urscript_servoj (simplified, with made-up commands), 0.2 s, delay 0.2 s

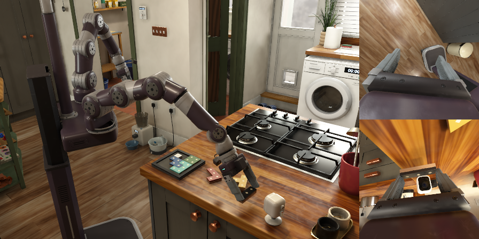R joints 51 66 -7 72 137 -16 -123, 445 -726 70, 23 -58 -78, 94 35 2, 82. L joints 46 14 17 114 34 40 82, 347 373 141, 25 -25 -94, -43 -89 12, 94. Torso joints 769. Base. Camera -113 -1447 754, 36 84 -42, 91 -41 -3
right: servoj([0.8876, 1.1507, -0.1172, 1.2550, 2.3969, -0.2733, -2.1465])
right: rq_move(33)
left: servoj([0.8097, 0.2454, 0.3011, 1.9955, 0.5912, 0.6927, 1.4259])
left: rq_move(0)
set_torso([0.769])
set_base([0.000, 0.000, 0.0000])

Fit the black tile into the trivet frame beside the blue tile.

right: servoj([0.7947, 0.8253, 0.0366, 1.6138, 2.0724, -0.2914, -1.7164])
right: rq_move(59)
set_base([0.000, 0.000, -0.0002])
